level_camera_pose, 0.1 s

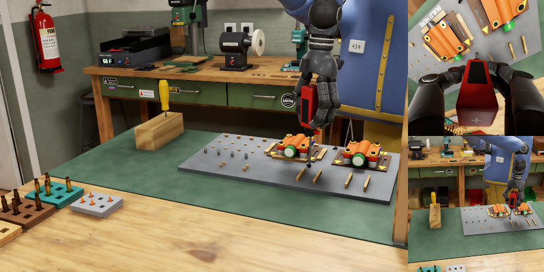R 257 365 1108, -13 99 -8, 46 -1 -89, 36, tips 0 -29 177, 15 30 178, -15 30 178. Camera 515, -2 34 94, 100 6 0
R564591527487599492546499411036t500500500i500500500m500500500

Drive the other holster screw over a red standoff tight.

R564591526487599492546499411021t500522493i500484495m500483495
